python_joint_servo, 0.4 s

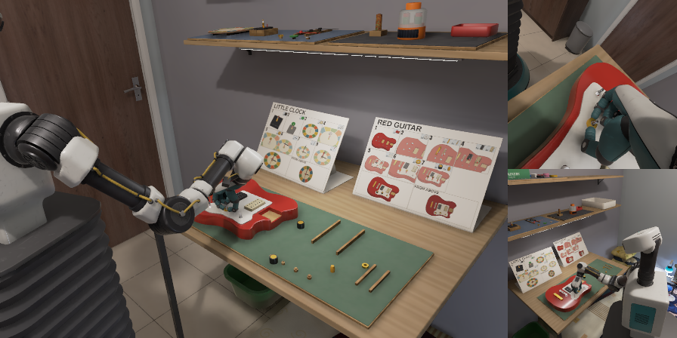R joints 30 26 80 63 -102 -76, 499 -293 832, 0 0 -100, 15 99 0, 5, tips 18 32 107, 18 61 108, 6 43 74, -10 40 66, -21 39 59. Torso joints 348. Base. Camera -480 -915 1504, 81 42 -41, 43 -90 -8
arm.servo_j([0.516, 0.458, 1.401, 1.099, -1.774, -1.319])
arm.gripper.move(0.005)
arm.move_thumb(0.018, 0.032, 0.107)
arm.move_index(0.018, 0.061, 0.108)
arm.move_middle(0.006, 0.043, 0.074)
arm.move_ring(-0.010, 0.040, 0.066)
arm.move_little(-0.021, 0.039, 0.059)
torso.move(0.348)
base.move(0.000, 0.000, 0.000)

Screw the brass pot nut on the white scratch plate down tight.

arm.servo_j([0.521, 0.456, 1.394, 1.096, -1.783, -1.328])
arm.gripper.move(0.000)
arm.move_thumb(0.018, 0.036, 0.104)
arm.move_index(0.018, 0.056, 0.106)
arm.move_middle(0.006, 0.043, 0.070)
arm.move_ring(-0.010, 0.040, 0.063)
arm.move_little(-0.020, 0.039, 0.056)
